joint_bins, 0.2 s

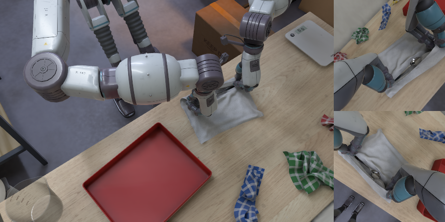R joints 103 34 -81 96 83 -94 57, 659 -67 892, -67 -5 -74, 74 6 -67, 0, tips 19 52 153, 30 65 155, 4 61 155. L joints 114 45 -96 107 71 -71 50, 693 129 881, -33 10 -94, -91 25 34, 0, tips 19 -52 153, 31 -58 153, 7 -64 156. Torso joints 428. Base. Camera 1067 -472 1790, -41 29 -87, 58 81 0

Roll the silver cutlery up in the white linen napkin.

128 128 128 127 128 128 128 1 128 126 129 128 129 129 128 129 128 128 128 128 128 128 128 128 0 127 130 130 128 126 129 128 127 128 128 128 128 128
